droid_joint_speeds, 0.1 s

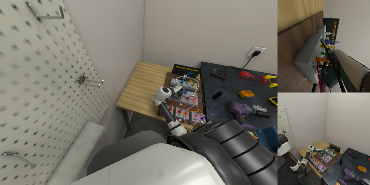R joints -3 17 94 -50 -90 27, 312 -495 66, -50 -64 -58, 73 -68 12, 0, tips 17 35 106, 19 56 107, 7 43 72, -10 40 64, -21 39 57. Torso joints 422. Base. Head -22 53. Camera 61 -32 666, 55 -22 -81, -37 -93 0

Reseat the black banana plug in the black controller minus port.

[0.00, 0.00, 0.00, 0.00, 0.00, 0.00, 1.00, 0.000, 0.000, 0.000, 0.000, 0.000, 0.000, 0.000, 0.000, -0.009, 0.000, -0.001, -0.010, 0.000, 0.000, 0.000, 0.000, 0.000, 0.000, 0.00, 0.00, 0.00]
